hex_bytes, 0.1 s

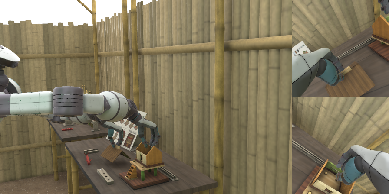R 6 474 1618, 8 100 2, 88 -8 46, 16, tips 21 39 153, 34 76 154, 9 76 154. L -205 545 1857, 0 100 0, -87 0 -49, 2, tips 21 -47 153, 33 -70 154, 7 -68 155. Base. Camera 672, 0 13 99, 100 3 0

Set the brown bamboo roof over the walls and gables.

8036E97F3800800800DC780080080080080080080080080086A7EA6E7800800800FFF800800800800800800800800800800800800
